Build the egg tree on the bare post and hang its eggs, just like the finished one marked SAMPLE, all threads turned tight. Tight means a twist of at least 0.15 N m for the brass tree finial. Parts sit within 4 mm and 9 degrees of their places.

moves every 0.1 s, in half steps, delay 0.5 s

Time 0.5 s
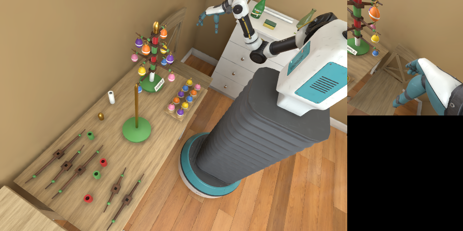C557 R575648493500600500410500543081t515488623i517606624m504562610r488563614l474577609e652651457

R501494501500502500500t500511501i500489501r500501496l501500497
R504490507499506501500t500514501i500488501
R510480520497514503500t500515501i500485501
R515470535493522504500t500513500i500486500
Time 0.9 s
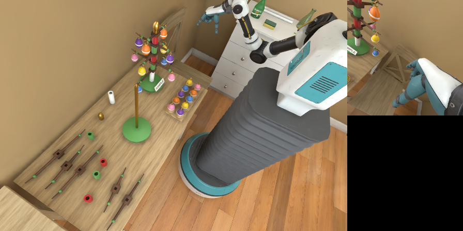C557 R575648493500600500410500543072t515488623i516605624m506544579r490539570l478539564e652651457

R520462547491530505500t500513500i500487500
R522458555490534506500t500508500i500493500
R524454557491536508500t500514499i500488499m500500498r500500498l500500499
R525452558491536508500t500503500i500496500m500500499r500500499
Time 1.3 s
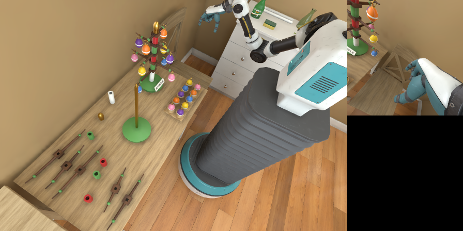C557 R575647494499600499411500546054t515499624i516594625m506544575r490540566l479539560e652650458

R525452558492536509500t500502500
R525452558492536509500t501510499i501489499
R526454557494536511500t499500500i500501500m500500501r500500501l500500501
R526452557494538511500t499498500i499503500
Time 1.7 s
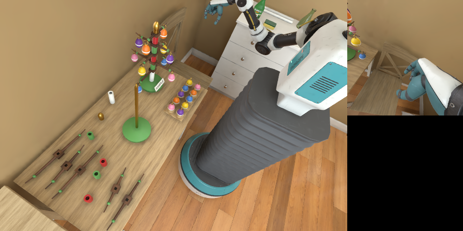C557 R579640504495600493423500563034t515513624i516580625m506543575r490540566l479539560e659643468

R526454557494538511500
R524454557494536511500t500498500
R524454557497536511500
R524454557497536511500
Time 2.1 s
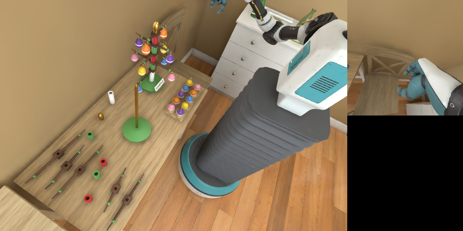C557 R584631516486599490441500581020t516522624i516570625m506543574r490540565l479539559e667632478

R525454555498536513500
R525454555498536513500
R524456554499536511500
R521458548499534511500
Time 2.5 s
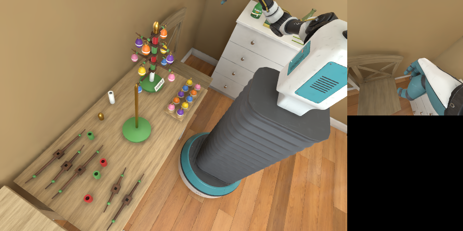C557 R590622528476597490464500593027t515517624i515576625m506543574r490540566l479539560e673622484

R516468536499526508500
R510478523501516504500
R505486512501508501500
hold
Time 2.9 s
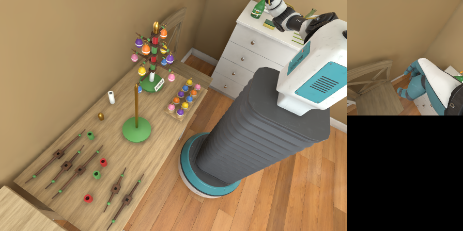C557 R595613541465594496489500599027t515518624i515576625m506543574r490540566l479539560e674616487

hold
hold
hold
hold
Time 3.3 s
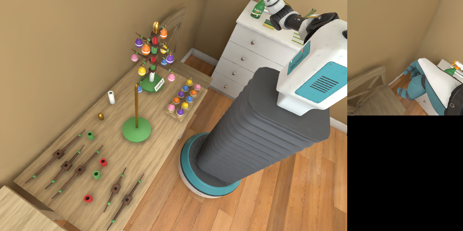C557 R598608548461592502505500600027t515518624i515576625m506543574r490540566l479539560e669615488

R499494496
R499492493
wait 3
B500501501
B502506504
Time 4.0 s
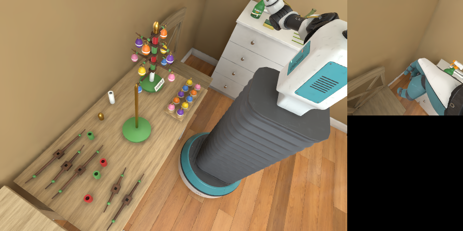C557 R598607548461592502505500600027t515518624i515576625m506543574r490540566l479539560e668615488

B505514509
B509523514
B512532519
B514540524
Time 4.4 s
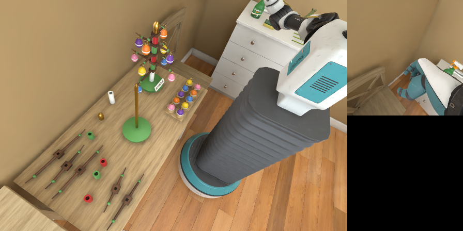C557 R598607548460592502505500600027t515518624i515576625m506543574r490540566l479539560e668615488

B516547529
B518553533
B519558536
B520561538
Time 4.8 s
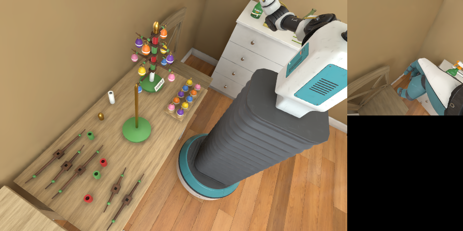C557 R588607541460592501502500600027t515518624i515576625m506543574r490540566l479539560e661616484

B521564539
B522566541
B522567542
B522567541
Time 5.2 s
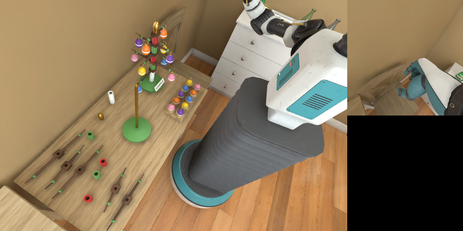C557 R556607518460592497493500600027t515518624i515576625m506543574r490540566l479539560e637616470

B521565539
B520562538
B519558536
B518552533
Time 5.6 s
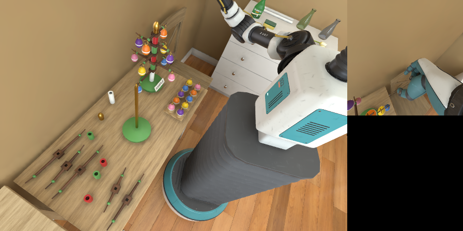C557 R514607480461592492480500598027t515518624i515576625m506543574r490540566l479539560e598615440

B516546529
B513539525
B511532520
B509524515
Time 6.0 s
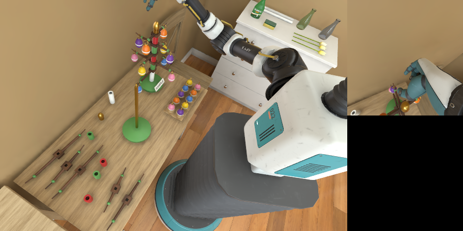C557 R487607447462592488470500595027t515518624i515576625m506543574r490540566l479539560e577615419

B506516510
B502507504
hold
hold
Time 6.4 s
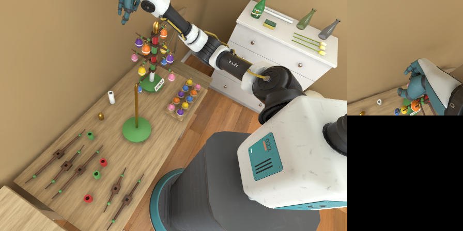C557 R467607419464592485462500592027t515518624i515576625m506543574r490540566l479539560e558615397

hold
hold
hold
hold
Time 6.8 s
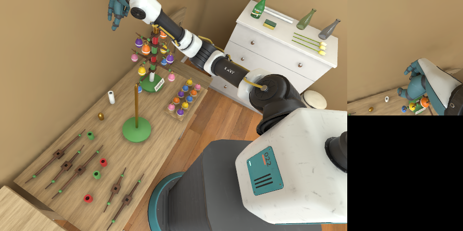C557 R461607410464592484460500592027t515518624i515576625m506543574r490540566l479539560e552615389

hold
hold
hold
R500502497e503504503
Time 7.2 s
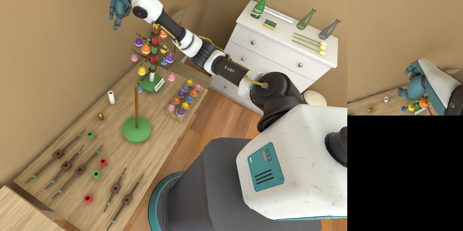C557 R462607411464592484460500592027t515518624i515576625m506543574r490540566l479539560e552615389

R500516494e503518503
R500534494e505534506
R500550497e511542509
R501550499e512540511
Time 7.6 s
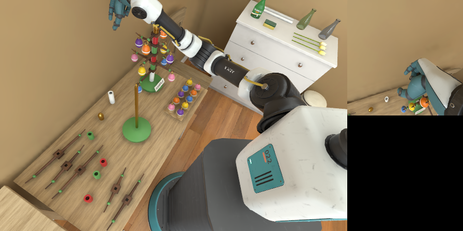C557 R462607411464592484460500592027t515518624i515576625m506543574r490540566l479539560e552615388

R501544499e511538509
R501540499e508538509
R500540497e508538509
R502540496e509534510
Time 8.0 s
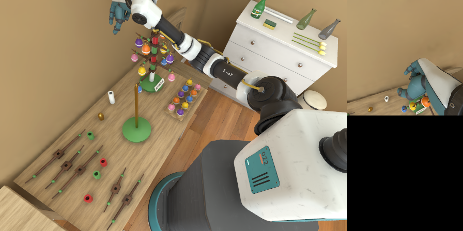C557 R462614410464592484460500592027t515518624i515576625m506543574r490540566l479539560e553621389

R502536496e511532512
R501528499e505530512
R501514499e501520507
Re500508506
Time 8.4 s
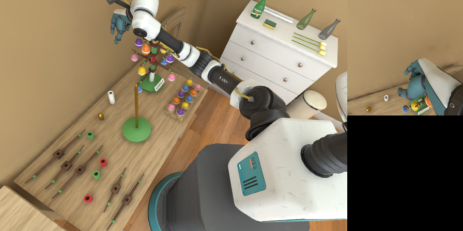C557 R462623411464592484460500592027t515518624i515576625m506543574r490540566l479539560e554628390

hold
R502496496
hold
hold
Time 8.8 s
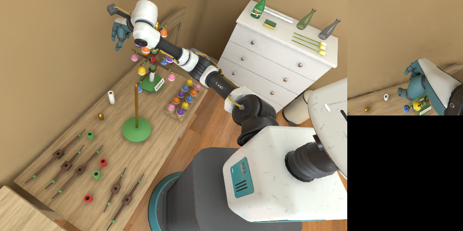C557 R462631410464592484460500592027t515518624i515576625m506543574r490540566l479539560e555635392

R501496486500502503500
R499494469498502507500
R495488437496506514500
R492486413495508518500
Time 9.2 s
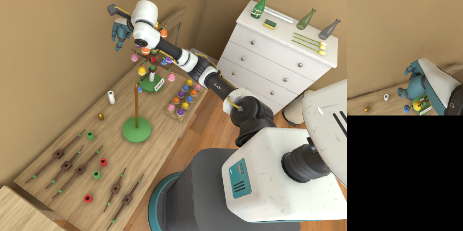C557 R462631410464592484460500592027t515518624i515576625m506543574r490540566l479539560e554636392

R486492394495512521500
R481498391494516524500
R478508400494520524500
R477520414496524520500
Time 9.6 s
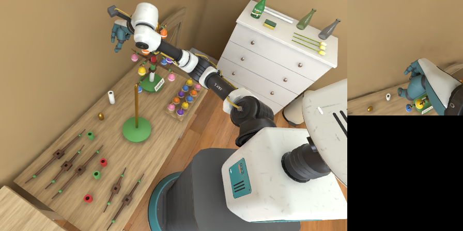C557 R461630405459590484462499592027t515518624i515576625m506543574r490540566l479539560e554638391

R474538432498530515500
R471554446498534513500
R468570470499538508500
R466582495501540504500
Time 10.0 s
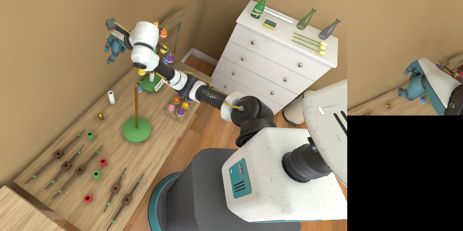C557 R458629387445582485470497595027t515518624i515576625m506543574r490540566l479539560e544651379

R468594515500542500500
R473600527499542499500
R483602529499542501500
R494602529500542503500
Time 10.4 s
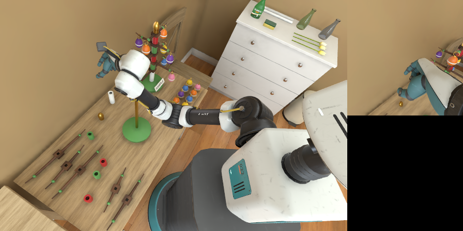C557 R451637375435576496491497600027t515518624i515576625m506543574r490540566l479539560e531667349

R508604527501542504500
R520606528500542506500
R531608526501540507500
R541604525502538509500
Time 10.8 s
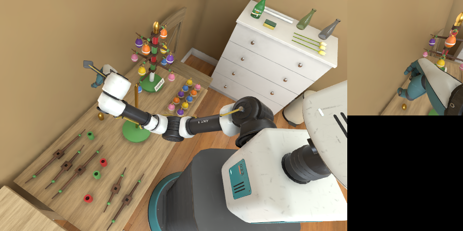C557 R445657379436576515520498598027t515518624i515576625m506543574r490540566l479539560e531672336

R547596520505534509500
R550584517505530509500
R542562511504522507500
R528538507503514503500
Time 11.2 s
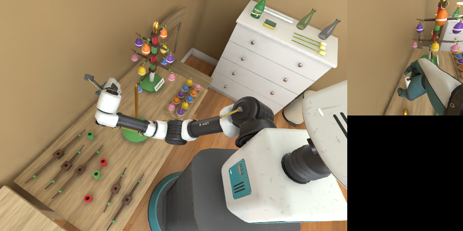C557 R447679386441574533548499588027t515518624i515576625m506543574r490540566l479539560e535675333

R514514504501508501500
R507502499
hold
hold
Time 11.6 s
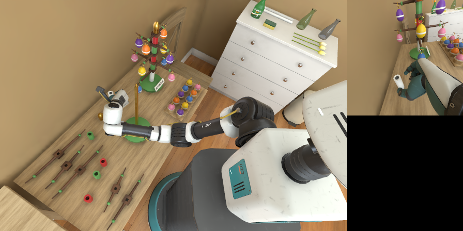C557 R457700391446569549567500574027t515518624i515576625m506543574r490540566l479539560e542680333

R501496499
hold
hold
R500496500
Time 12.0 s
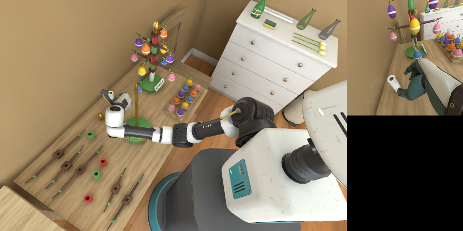C557 R458702391448568551570500571027t515518624i515576625m506543574r490540566l479539560e543680333

hold
R503496500
hold
hold
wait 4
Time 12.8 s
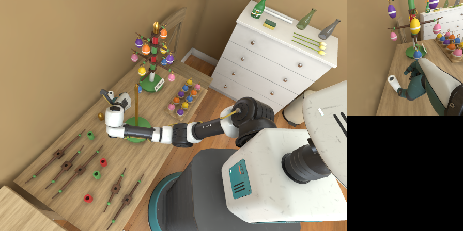C557 R458702392448568551570500571027t515518624i515576625m506543574r490540566l479539560e543680333

R497502503
R491508508
R482518516
R476526521500498500500
R473530524
R476528524
R483520517
R491512511
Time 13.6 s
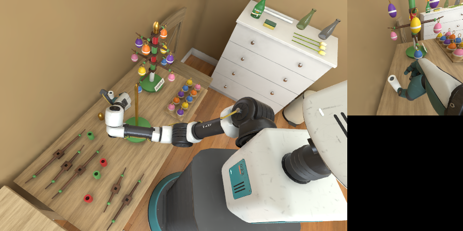C557 R458703393448568551570500571027t515518624i515576625m506543574r490540566l479539560e542680333

R496504504
hold
hold
hold
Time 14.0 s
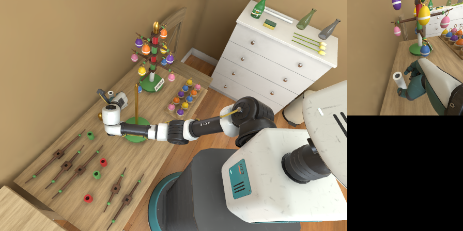C557 R452710398448568551570500572027t515518624i515576625m506543574r490540566l479539560e535675335

Rt500505500i500496500
hold
Rt500505500i500496500
Rt500504500i500496500
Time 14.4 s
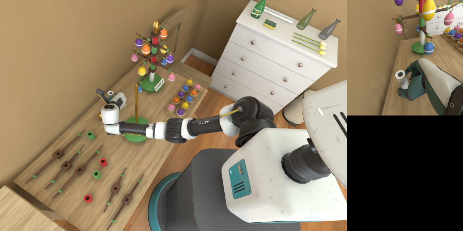C557 R451712399447568551569500572027t515518624i515576625m506543574r490540566l479539560e534675335

Rt500503500i500496500
Rt500503500i500496500
Rt500503500i500496500
Rt500503500i500496500
Rt500503500i500496500
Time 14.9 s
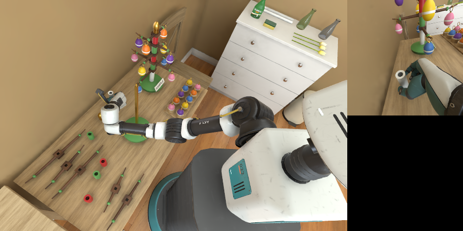C557 R451712399447568551569500572021t515522624i515573625m506543574r490540566l479539560e534675335

Rt500504500i500496500
Rt500504500i500495500
Rt500502499i500497499l500500499
Rt501506498i501493498m500500498r500500498l500500498
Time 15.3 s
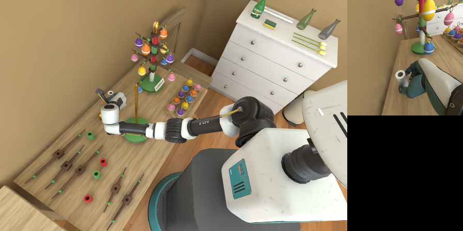C557 R451712399447568551569500572015t515526624i515569625m506543574r490540566l479539560e534675335

Rt501511497i501490497m500500497r500500497l501500497
R501490499m500500497r500500497
R501476499t501511497i501490497m500500497r500500497l501501497
R500452494500498500500m500500497r500500497
R498426489500496500500m500500497r500500497l500500498
